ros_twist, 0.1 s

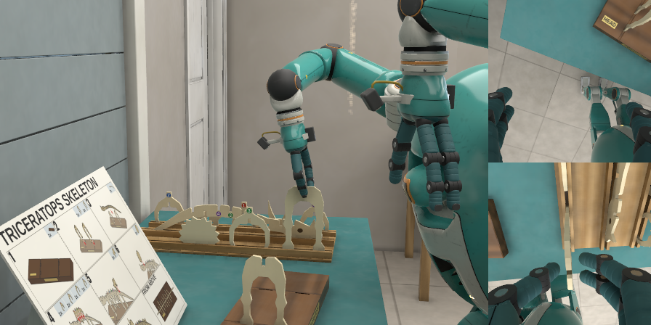R 304 -287 165, -19 7 -98, -36 -93 0, 22, tips 0 -20 146, 12 19 146, -12 19 146. L 312 297 299, -1 -1 -100, 0 -100 1, 126, tips 0 75 145, 12 -74 147, -12 -74 147. Base. Camera 689 1082 485, -18 -97 -18, -98 18 0

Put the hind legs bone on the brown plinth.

right_twist: {linear: {x: 0.000, y: -0.001, z: -0.032}, angular: {x: 0.00, y: 0.00, z: 0.00}}
right_gripper: {position: 0.022}
right_thumb: {thumb_x: 0.000, thumb_y: 0.000, thumb_z: 0.000}
right_index: {index_x: 0.000, index_y: 0.000, index_z: 0.000}
right_middle: {middle_x: 0.000, middle_y: 0.000, middle_z: 0.000}
left_twist: {linear: {x: 0.000, y: 0.000, z: 0.000}, angular: {x: 0.00, y: 0.00, z: 0.00}}
left_gripper: {position: 0.126}
left_thumb: {thumb_x: 0.000, thumb_y: 0.000, thumb_z: 0.000}
left_index: {index_x: 0.000, index_y: 0.000, index_z: 0.000}
left_middle: {middle_x: 0.000, middle_y: 0.000, middle_z: 0.000}
cmd_vel: {linear: {x: 0.000, y: 0.000}, angular: {z: 0.00}}
